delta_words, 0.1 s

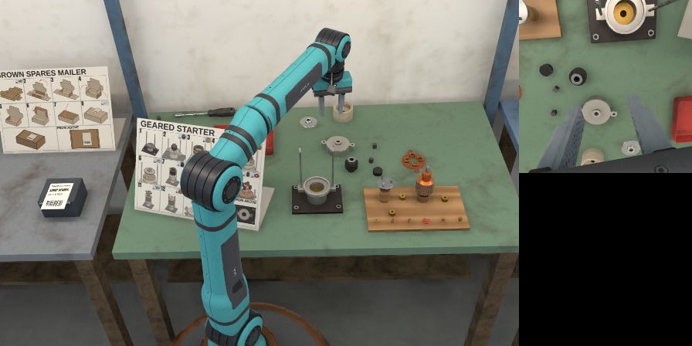R 139 1110 1449, 0 100 0, -99 0 -13, 45. Base. Camera 1391, -5 68 73, 100 7 0

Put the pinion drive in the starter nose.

R right 50 down 46 away 23 tipaway 0
